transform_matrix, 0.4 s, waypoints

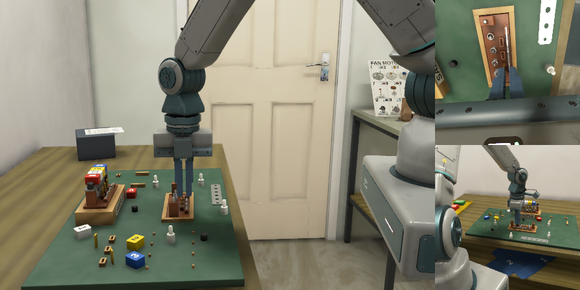R 533 14 63, 0 0 -100, -98 -21 0, 6. Base. Camera 347 778 354, 15 -96 -25, -99 -15 0
matrix: 0.210 -0.978 0.000 0.533 -0.978 -0.210 0.002 0.014 -0.002 -0.001 -1.000 0.063; gripper: 0.006
base: 0.000 0.000 0.000

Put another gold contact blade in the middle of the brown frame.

matrix: 0.210 -0.978 -0.001 0.566 -0.978 -0.210 0.001 0.062 -0.002 0.001 -1.000 0.089; gripper: 0.008
